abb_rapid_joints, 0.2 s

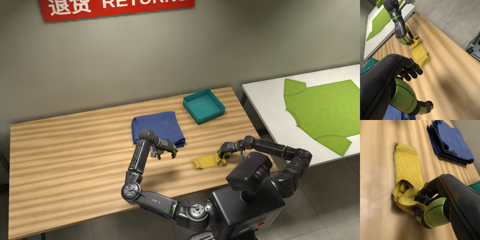R joints 49 60 -67 109 70 -46 -5, 451 -190 26, 2 1 -100, 63 78 2, 8, tips 16 39 122, 21 61 124, 4 62 124, -13 60 122, -28 62 109. L joints 76 47 -66 86 112 -85 -62, 479 188 183, 0 0 -100, 17 99 0, 59, tips 15 -10 125, 21 -84 125, 4 -84 125, -13 -85 121, -28 -87 110. Torso joints 407. Base. Camera -410 591 1673, 57 -30 -77, -38 -92 8
T_ROB_R: MoveAbsJ [49.3,59.6,-67.1,109.5,70.0,-45.9,-5.3], vmax, fine, tool0;
T_ROB_R: g_MoveTo 7.9;
T_ROB_R: Set_thumb [15.6,38.5,121.9];
T_ROB_R: Set_index [21.0,60.9,123.9];
T_ROB_R: Set_middle [3.7,61.9,124.2];
T_ROB_R: Set_ring [-12.8,59.7,121.7];
T_ROB_R: Set_little [-27.8,62.1,109.2];
T_ROB_L: MoveAbsJ [75.9,47.1,-65.7,85.8,112.2,-85.5,-62.0], vmax, fine, tool0;
T_ROB_L: g_MoveTo 59.4;
T_ROB_L: Set_thumb [14.8,-9.7,124.7];
T_ROB_L: Set_index [21.3,-84.0,125.5];
T_ROB_L: Set_middle [4.0,-84.2,125.4];
T_ROB_L: Set_ring [-12.7,-84.9,121.4];
T_ROB_L: Set_little [-27.7,-86.7,109.7];
Set_torso [407.3];
Set_base [0.0,0.0,0.0];

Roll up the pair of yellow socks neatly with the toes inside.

T_ROB_R: MoveAbsJ [53.3,55.7,-68.4,107.4,69.7,-55.0,-3.6], vmax, fine, tool0;
T_ROB_R: g_MoveTo 4.5;
T_ROB_R: Set_thumb [15.7,41.0,121.1];
T_ROB_R: Set_index [20.9,59.5,123.5];
T_ROB_R: Set_middle [3.7,61.7,124.3];
T_ROB_R: Set_little [-27.0,61.1,109.2];
T_ROB_L: g_MoveTo 59.5;
T_ROB_L: Set_thumb [14.6,-9.5,124.6];
T_ROB_L: Set_index [21.2,-83.4,125.5];
T_ROB_L: Set_middle [4.1,-83.7,125.5];
T_ROB_L: Set_ring [-12.6,-85.1,121.4];
T_ROB_L: Set_little [-27.7,-86.2,109.7];
